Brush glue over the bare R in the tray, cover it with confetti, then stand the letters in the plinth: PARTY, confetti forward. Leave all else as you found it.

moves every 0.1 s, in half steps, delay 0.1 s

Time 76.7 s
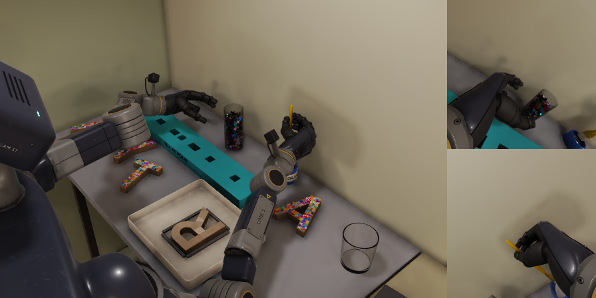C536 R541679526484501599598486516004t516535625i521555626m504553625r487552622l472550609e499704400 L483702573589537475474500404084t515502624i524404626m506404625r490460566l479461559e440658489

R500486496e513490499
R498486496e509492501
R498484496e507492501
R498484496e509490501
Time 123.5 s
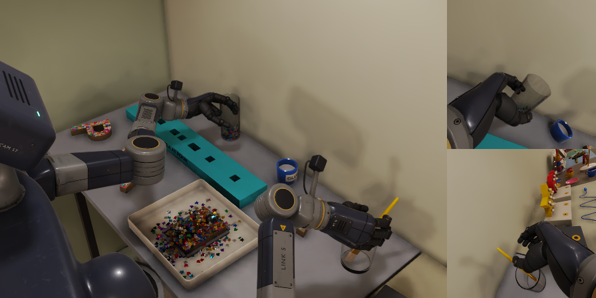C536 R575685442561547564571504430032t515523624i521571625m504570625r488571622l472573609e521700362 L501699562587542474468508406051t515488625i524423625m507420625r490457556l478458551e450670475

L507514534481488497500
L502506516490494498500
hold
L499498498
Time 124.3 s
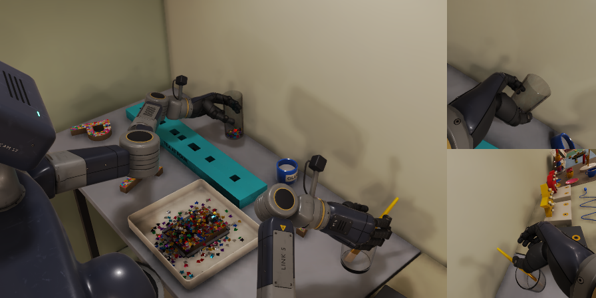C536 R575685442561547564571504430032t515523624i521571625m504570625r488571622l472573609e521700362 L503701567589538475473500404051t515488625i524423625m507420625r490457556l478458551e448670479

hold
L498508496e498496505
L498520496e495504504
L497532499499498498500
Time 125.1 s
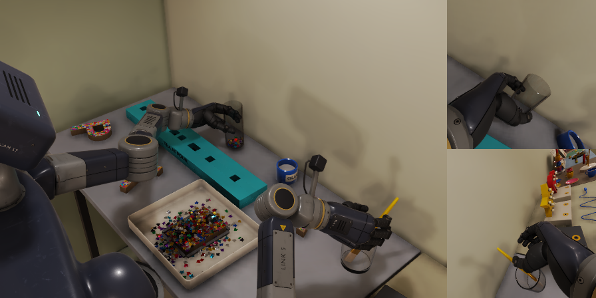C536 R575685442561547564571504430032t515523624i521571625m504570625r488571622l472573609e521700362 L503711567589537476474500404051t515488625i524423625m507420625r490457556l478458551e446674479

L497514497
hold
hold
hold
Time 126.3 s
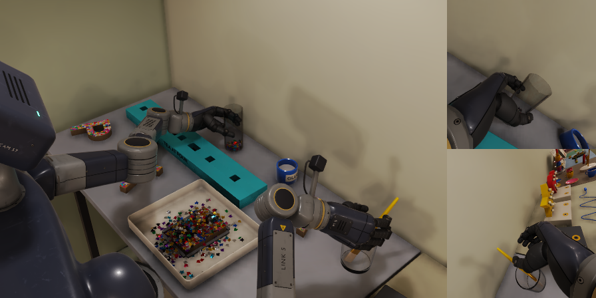C536 R575685442561547564571504430032t515523624i521571625m504570625r488571622l472573609e521700362 L503713567589538476474500404058t516491625i524419626m507417626r490457556l478458551e446675479

Lt500505500
Lr500502507l501502506
hold
L497498499r500501505l500500503
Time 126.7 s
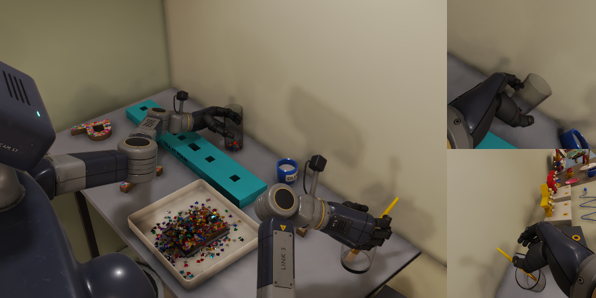C536 R575685442561547564571504430032t515523624i521571625m504570625r488571622l472573609e521700362 L503713567589538476474500404070t516496625i524411625m507410626r490459563l479461557e446675479

R494496490 L486492504r500500502l500500502
R488492477 L473482507r500500502
R482486457 L453470511
R476480441e493510462 L434460514498500501500t500498500i500503500m499503500l501500501
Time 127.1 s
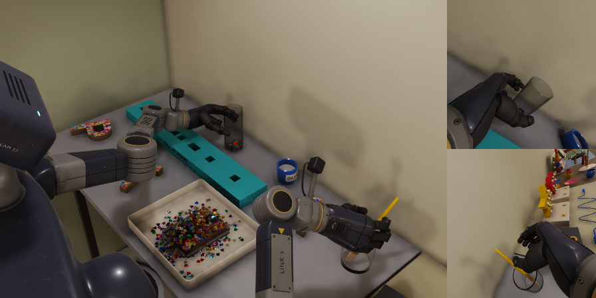C536 R573684437561547564571504430032t515523624i521571625m504570625r488571622l472573609e520701358 L497709568589538476474500403070t515496625i524411625m507410626r490460566l478461559e445674481

R470478428e492510454 L430456514495494504500t500490500i500511500m499512500e500474511
R468476422e486512452 L435456510493486509500i500512500
R469476426e484512457 L447460502491480515500t499490500i500512500m500512500
R472480433e485510463 L455466497489476520500t499491500i500505500m500506500
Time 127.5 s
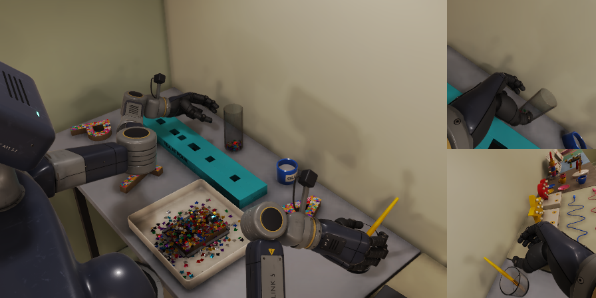C536 R566679421561547564571504430032t515523624i521571625m504570625r488571622l472573609e517704348 L483700571589543482484493402049t515487625i524423626m506422626r490459566l479461559e448668480

R479484450e489508472 L460474497487474521500t500492500i500505500m500505500
R486488467e492504482 L461476499487472521500t500499499m500502499
R491494484e498502490 L460480497486472519500t501495499i499506499m500506499r500500498l500500499
L460484497486474519500t500499500i500501500m500501500r500501500l500501500
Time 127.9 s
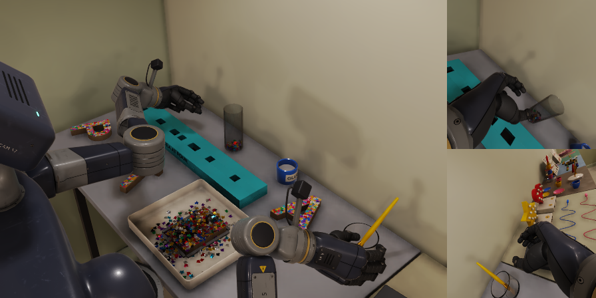C536 R563676413561547564571504430032t515523624i521571625m504570625r488571622l472573609e515705343 L474696571584555496507482402038t515481624i524428625m506427625r490459566l479461559e453663473

L461486499487474521500t500494500i500502500m500502500r500500499
L460488497485474521500t499500500i500499500m500499500r500500501l500500501
L460492497487472521500i500499500
L461494499487472521500t500501500
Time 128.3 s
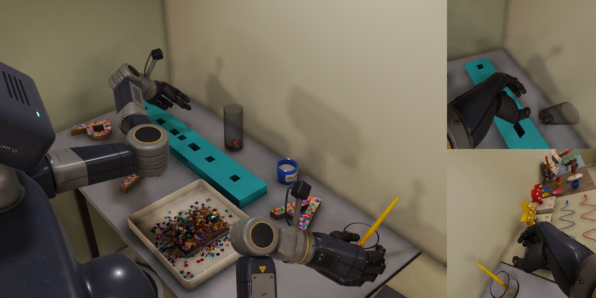C536 R563676413561547564571504430032t515523624i521571625m504570625r488571622l472573609e516705343 L465694571574567506530475408034t515478624i524429625m506429625r490460566l478461560e455661469

L461496499487474521500
L462498498486474519500
L462500498486474519500
L461502499487474521500
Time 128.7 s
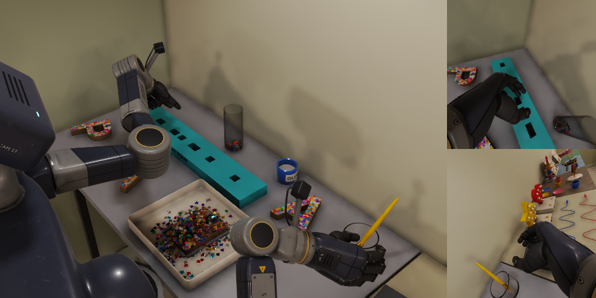C536 R563676413561547564571504430032t515523624i521571625m504570625r488571622l472573609e516705343 L456694571561578512552472420035t515478624i524428625m506428625r490460566l478461560e456661468

L461504499485472521500
L461504499487472521500
L461506499487472521500
L461508499486472519500
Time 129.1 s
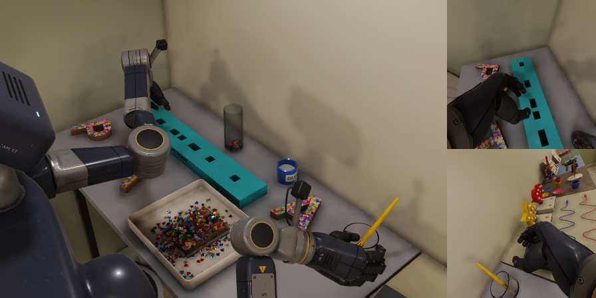C536 R563676413561547564571504430032t515523624i521571625m504570625r488571622l472573609e516705343 L447695571544588515573475436035t515478624i524428625m506428625r490460566l478461560e454663471

L461510501486474519500
L461512501487474521500
L461516501487474521500
L461520501486472519500e478500531
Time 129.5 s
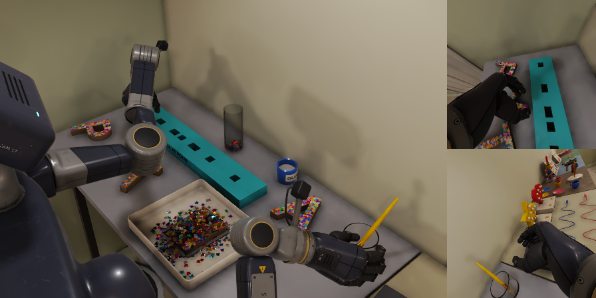C536 R563676413561547564571504430032t515523624i521571625m504570625r488571622l472573609e516705343 L438699571527595513587481455035t515478624i524428625m506428625r490460566l478461560e451665476

L461522501486472519500
L461524501486474519500
L461530501487474521500
L461532501487474521500
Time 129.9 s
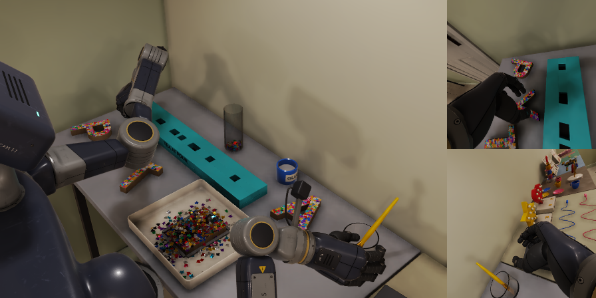C536 R563676413561547564571504430032t515523624i521571625m504570625r488571622l472573609e516705343 L429705572510599507597492476035t515478624i524428625m506428625r490460566l478461560e444666484

L466528501487476516500
L474524500490482513500
L484512498496490506500
hold
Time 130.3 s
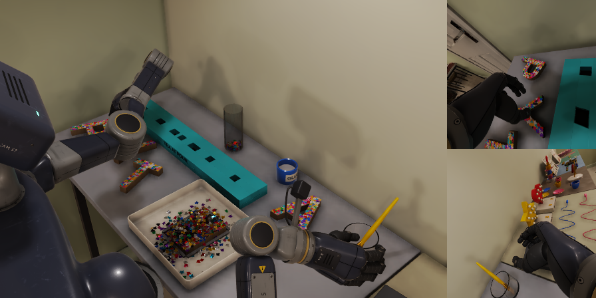C536 R563676413561547564571504430032t515523624i521571625m504570625r488571622l472573609e516705343 L423710572500600500600500490035t515478624i524428625m506428625r490460566l478461560e437666491

hold
hold
hold
hold
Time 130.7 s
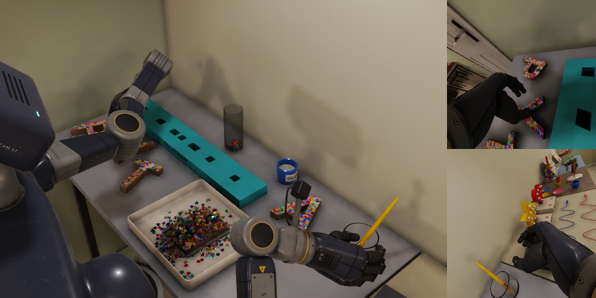C536 R563676413561547564571504430032t515523624i521571625m504570625r488571622l472573609e516705343 L423710572500600500600500490035t515478624i524428625m506428625r490460566l478461560e437666491

L499514498
L497528499
L496544500
L497554499
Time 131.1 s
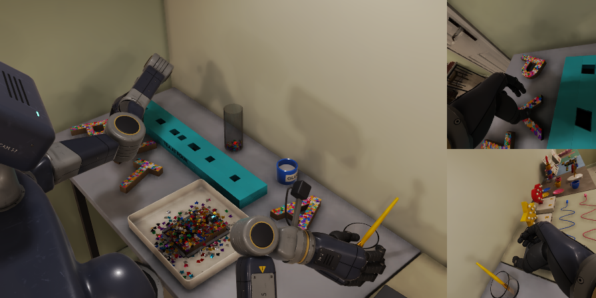C536 R563676413561547564571504430032t515523624i521571625m504570625r488571622l472573609e516705343 L423716572500600500600500490035t515478624i524428625m506428625r490460566l478461560e436669491

L497548499
L497536499
L498528496
L498524496498500501500
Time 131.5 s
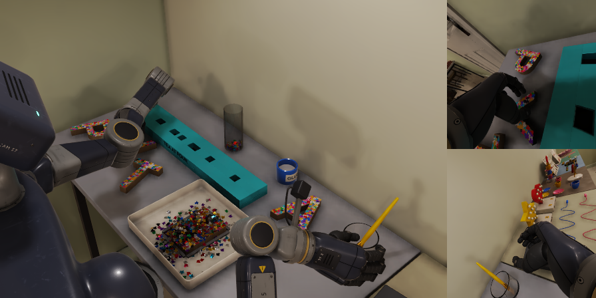C536 R563676413561547564571504430032t515523624i521571625m504570625r488571622l472573609e516705343 L422725572500600500600500490035t515478624i524428625m506428625r490460566l478461560e435673491

L499512498
L497502499
hold
Lt500495500i500505500m500504500
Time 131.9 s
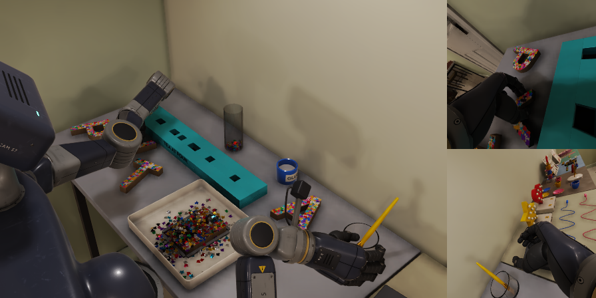C536 R563676413561547564571504430032t515523624i521571625m504570625r488571622l472573609e516705343 L422727572499600499600500490035t515478624i524428625m506428625r490460566l478461560e433673492

hold
Lt500495500i500505500m500504500
Lt500496500i500505500m500504500
Lt500496500i500505500m500504500
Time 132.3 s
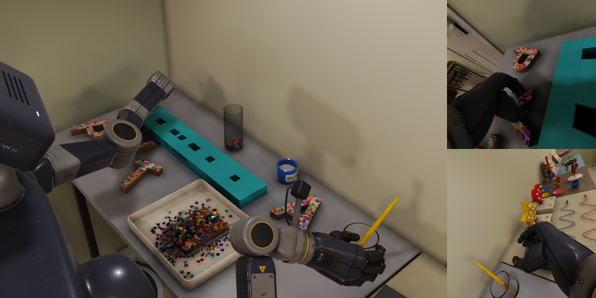C536 R563676413561547564571504430032t515523624i521571625m504570625r488571622l472573609e516705343 L422727572500600499600500490024t515472624i524434625m506433625r490460566l478461560e433673492

Lt500496500i500505500m500504500
Lt500496500i500505500m500504500
Lt500501500i500503500m500504500
Li500500499m500504501
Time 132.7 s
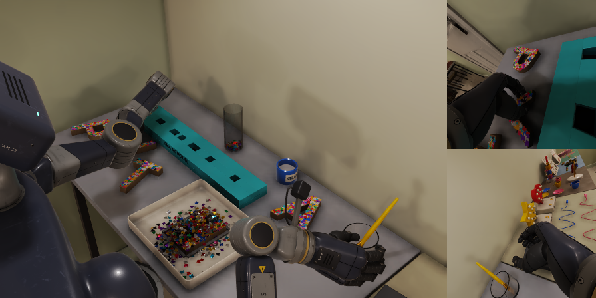C536 R563676413561547564571504430032t515523624i521571625m504570625r488571622l472573609e516705343 L422727572499600499600500490017t515470625i524438626m506437625r490460566l478461560e433673492

Lt500497499i499503499m501500500
Lt501489498i499504499m500501499r500500499l501500499
Lt501484496i499507499m500503498r500500497l501500497
Lt501484496i499508498m499505498
